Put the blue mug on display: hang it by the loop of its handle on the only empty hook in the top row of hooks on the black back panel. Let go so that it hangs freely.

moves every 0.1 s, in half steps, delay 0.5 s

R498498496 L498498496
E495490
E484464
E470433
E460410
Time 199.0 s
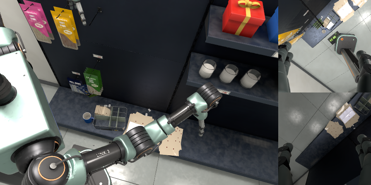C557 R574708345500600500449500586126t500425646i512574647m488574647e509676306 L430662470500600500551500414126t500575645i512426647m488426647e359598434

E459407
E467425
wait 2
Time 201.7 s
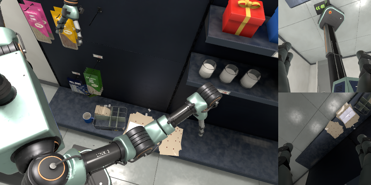C557 R573708345500600500449500586126t500425646i512574647m488574647e509676306 L422672435481588457585493448126t500575645i512426647m488426647e358606439

L492512447475478520500
L492512449475480520500
L495508452475482520500
L495506454475482520500
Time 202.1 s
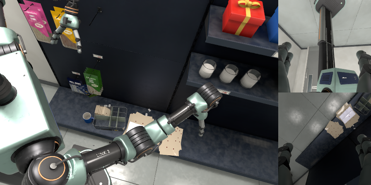C557 R573708345500600500449500586126t500425646i512574647m488574647e509676306 L421675421478576439593498464126t500575645i512426647m488426647e358612442

L496506460475480520500
L496506462475480520500
L495504466475482520500
L496504470475482520500
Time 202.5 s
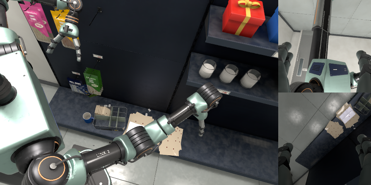C557 R573708345500600500449500586126t500425646i512574647m488574647e509676306 L420678410478559423597507478126t500575645i512426647m488426647e357620444

L498504474475482520500
L498502476475482520500
L499502480475482522500
L499502482473482520500
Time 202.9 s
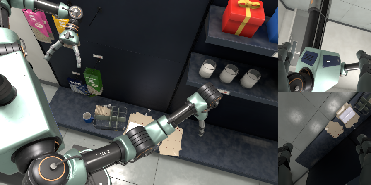C557 R574708345500600500449500586126t500425646i512574647m488574647e509676306 L420679402483540410598519490126t500575645i512426647m488426647e356630445

L498504488475482520500
L499504490475482520500e484536490
L499504494475482520500e487526492
L499504496475482520500e493510497
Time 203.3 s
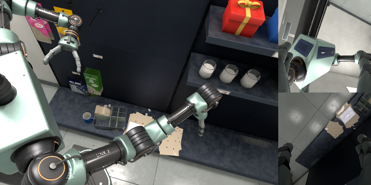C557 R574708345500600500449500586126t500425646i512574647m488574647e509676306 L421680397491519402594533497126t500575645i512426647m488426647e353638444

L500506500475482520500e502496502
L498506502475482520500
L497508505475482520500
L497508507475482520500e475530483
